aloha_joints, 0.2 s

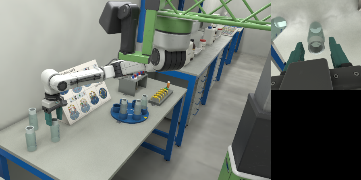R joints 49 63 -97 105 62 -91 73, 830 4 925, 0 0 -100, -26 -97 0, 56. Torso joints 536. Base. Camera 274 870 1583, 17 -89 -42, -97 -23 10
[0.855, 1.097, -1.699, 1.839, 1.083, -1.586, 1.274, 0.60, 0.536, 0.000, 0.000, 0.000]

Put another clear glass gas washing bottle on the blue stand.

[0.855, 1.086, -1.709, 1.827, 1.066, -1.575, 1.269, 0.29, 0.536, 0.000, 0.000, 0.000]
